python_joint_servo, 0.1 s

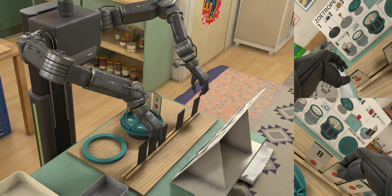R joints 104 26 -125 95 57 -50 88, 599 -95 95, 0 0 -100, 100 0 0, 2, tips 12 31 105, 20 45 106, 5 45 105, -9 34 55, -18 33 50. L joints 111 50 -125 100 65 -47 64, 597 246 144, 0 -1 -100, -100 -1 0, 18, tips 13 -24 104, 20 -54 105, 6 -54 105, -8 -34 55, -18 -33 50. Torso joints 758. Base. Camera 1185 -995 943, -48 70 -53, 81 59 4
right.servo_j([1.811, 0.453, -2.183, 1.656, 1.001, -0.874, 1.536])
right.gripper.move(0.002)
right.move_thumb(0.012, 0.031, 0.105)
right.move_index(0.020, 0.045, 0.106)
right.move_middle(0.005, 0.045, 0.105)
right.move_ring(-0.009, 0.034, 0.055)
right.move_little(-0.018, 0.033, 0.050)
left.servo_j([1.931, 0.867, -2.181, 1.741, 1.137, -0.816, 1.120])
left.gripper.move(0.018)
left.move_thumb(0.013, -0.024, 0.104)
left.move_index(0.020, -0.054, 0.105)
left.move_middle(0.006, -0.054, 0.105)
left.move_ring(-0.008, -0.034, 0.055)
left.move_little(-0.018, -0.033, 0.050)
torso.move(0.758)
base.move(0.000, 0.000, 0.000)

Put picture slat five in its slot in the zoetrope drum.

right.servo_j([1.824, 0.454, -2.180, 1.663, 1.014, -0.880, 1.529])
right.gripper.move(0.000)
right.move_thumb(0.014, 0.049, 0.099)
right.move_index(0.019, 0.041, 0.103)
right.move_middle(0.005, 0.038, 0.102)
right.move_ring(-0.009, 0.034, 0.054)
right.move_little(-0.017, 0.033, 0.048)
left.servo_j([1.916, 0.865, -2.183, 1.740, 1.119, -0.807, 1.134])
left.move_thumb(0.013, -0.025, 0.104)
left.move_index(0.019, -0.054, 0.105)
left.move_ring(-0.008, -0.034, 0.054)
